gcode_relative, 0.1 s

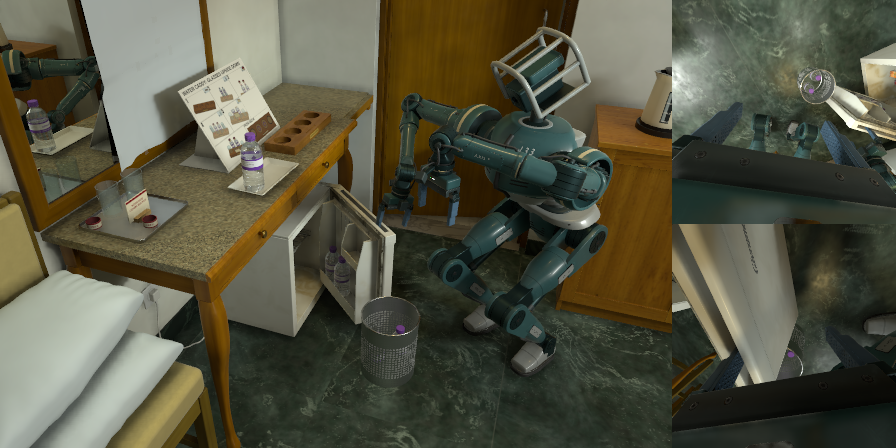R 280 -359 487, 21 -3 -98, -97 7 -22, 110. L 474 81 821, 0 0 -100, 0 -100 0, 110. Base. Camera 1378 1048 1580, -44 -73 -53, -85 52 0

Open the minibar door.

T1 G91 G1 X-19.3 Y-4.2 Z-0.1 A0.2 B0.1 C3.4 S109.9
